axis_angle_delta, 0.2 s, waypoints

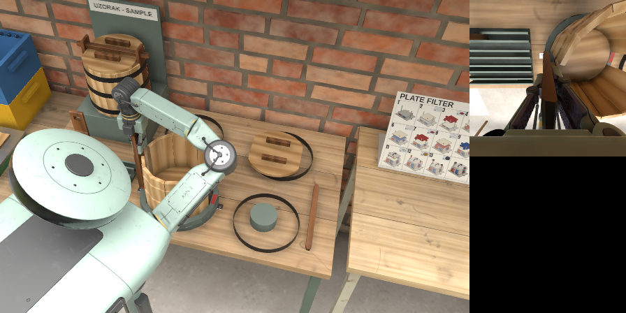R 542 270 246, 1 -1 -100, 36 -93 1, 12. Base. Camera -174 -586 1423, 56 36 -75, 57 -82 3

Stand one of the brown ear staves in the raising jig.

position: 0.4 -1.2 -0.2; rotation: 0.05 -1.00 -0.05 0.3; gripper: 0.0
